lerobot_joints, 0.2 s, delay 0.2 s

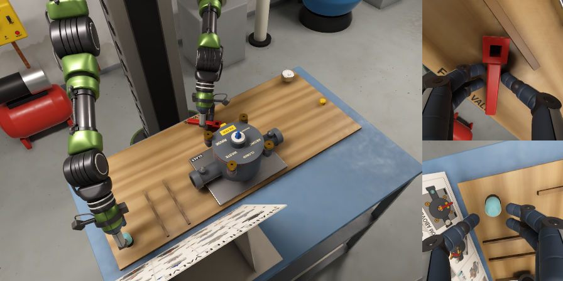R joints 20 26 50 14 -38 158, 638 -410 87, -1 0 -100, -99 11 1, 36, tips 0 -27 145, 12 26 147, -12 26 146. L joints -34 -9 84 13 -36 161, 382 5 29, 0 0 -100, 70 -71 0, 22, tips 0 20 145, 12 -19 147, -12 -19 146. Torso joints 811. Base. Camera 1060 -338 903, -54 28 -79, 52 86 -5
{"right_j1.pos": 20.3, "right_j2.pos": 25.8, "right_j3.pos": 50.1, "right_j4.pos": 14.4, "right_j5.pos": -38.0, "right_j6.pos": 157.7, "right_grip.pos": 29, "right_thumb_x.pos": 0.0, "right_thumb_y.pos": -27.1, "right_thumb_z.pos": 145.1, "right_index_x.pos": 11.5, "right_index_y.pos": 26.5, "right_index_z.pos": 146.7, "right_middle_x.pos": -11.5, "right_middle_y.pos": 26.1, "right_middle_z.pos": 146.5, "left_j1.pos": -33.5, "left_j2.pos": -9.1, "left_j3.pos": 84.3, "left_j4.pos": 12.6, "left_j5.pos": -36.2, "left_j6.pos": 160.7, "left_grip.pos": 18, "left_thumb_x.pos": 0.0, "left_thumb_y.pos": 20.4, "left_thumb_z.pos": 145.3, "left_index_x.pos": 11.5, "left_index_y.pos": -19.1, "left_index_z.pos": 146.8, "left_middle_x.pos": -11.5, "left_middle_y.pos": -19.0, "left_middle_z.pos": 146.4, "t1.pos": 810.8, "forward.pos": 0.0, "left.pos": 0.0, "turn_left.pos": 0.0}

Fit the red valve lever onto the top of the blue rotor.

{"right_j1.pos": 20.3, "right_j2.pos": 25.9, "right_j3.pos": 50.0, "right_j4.pos": 14.4, "right_j5.pos": -37.9, "right_j6.pos": 157.7, "right_grip.pos": 29, "right_thumb_x.pos": 0.0, "right_thumb_y.pos": -27.3, "right_thumb_z.pos": 145.2, "right_index_x.pos": 11.5, "right_index_y.pos": 26.9, "right_index_z.pos": 146.7, "right_middle_x.pos": -11.5, "right_middle_y.pos": 26.4, "right_middle_z.pos": 146.5, "left_j1.pos": -33.5, "left_j2.pos": -9.1, "left_j3.pos": 84.2, "left_j4.pos": 12.7, "left_j5.pos": -36.1, "left_j6.pos": 160.6, "left_grip.pos": 0, "left_thumb_x.pos": 0.0, "left_thumb_y.pos": 15.5, "left_thumb_z.pos": 145.5, "left_index_x.pos": 11.5, "left_index_y.pos": -11.7, "left_index_z.pos": 146.8, "left_middle_x.pos": -11.5, "left_middle_y.pos": -13.5, "left_middle_z.pos": 146.1, "t1.pos": 810.7, "forward.pos": 0.0, "left.pos": 0.0, "turn_left.pos": 0.0}
